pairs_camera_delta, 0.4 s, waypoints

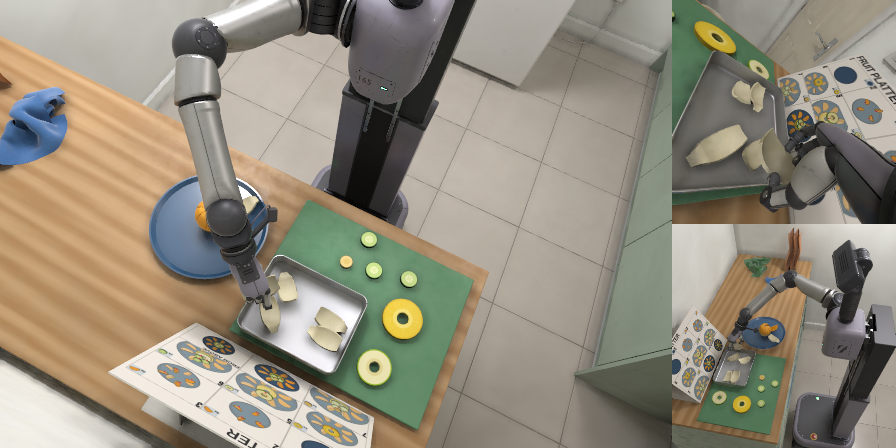R -155 136 942, -10 42 90, 43 84 -34, 20, tips 13 16 91, 14 62 91, 5 37 57, -8 35 50. Base. Camera 1016, 10 -42 -90

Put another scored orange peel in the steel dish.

position x=+72 y=+67 z=+5 rotation rx=-0.3 ry=-0.1 rz=+0.3 grip=-14 thumb thumb_x=+0 thumb_y=+5 thumb_z=-1 index index_x=+1 index_y=-5 index_z=-1 middle middle_x=+0 middle_y=+0 middle_z=+1 ring ring_x=+0 ring_y=+0 ring_z=+0 | base forward=+0 left=+1 turn_left=+0.0
